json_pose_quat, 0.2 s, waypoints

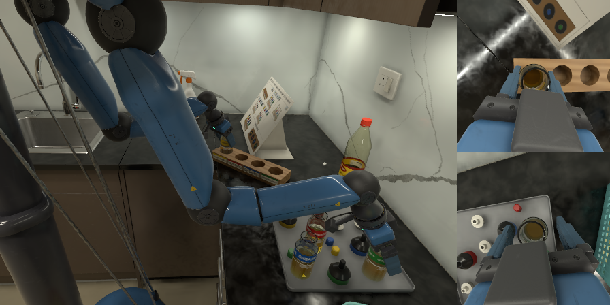R 490 -586 87, 37 -34 -87, -67 -74 0, 91. L 616 93 90, 50 -1 -87, -2 -100 0, 53. Base. Camera -138 -650 616, 63 61 -48, 71 -70 5
{"right": {"position": [0.490, -0.586, 0.087], "rotation": [0.094, 0.902, -0.347, 0.241], "gripper": 0.091}, "left": {"position": [0.616, 0.093, 0.090], "rotation": [0.003, 0.966, -0.011, 0.258], "gripper": 0.053}, "base": [0.000, 0.000, 0.000]}

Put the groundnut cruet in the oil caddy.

{"right": {"position": [0.490, -0.586, 0.081]}, "left": {"position": [0.616, 0.092, 0.088], "rotation": [0.004, 0.967, -0.011, 0.256], "gripper": 0.047}}
